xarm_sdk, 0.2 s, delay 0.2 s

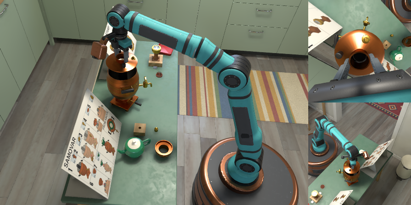R 795 -202 331, 0 1 -100, -79 61 0, 57. Base. Camera 550 828 1194, 5 -66 -75, -99 -11 4
arm.set_servo_cartesian([795.4, -202.2, 330.6, 179.8, 0.2, -127.4])
arm.set_gripper_position(439)
base.move(0.0, 0.0, 0.0)

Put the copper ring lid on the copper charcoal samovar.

arm.set_servo_cartesian([794.6, -200.7, 320.2, 179.8, 0.2, -127.4])
arm.set_gripper_position(362)
base.move(-0.1, 0.0, 0.0)
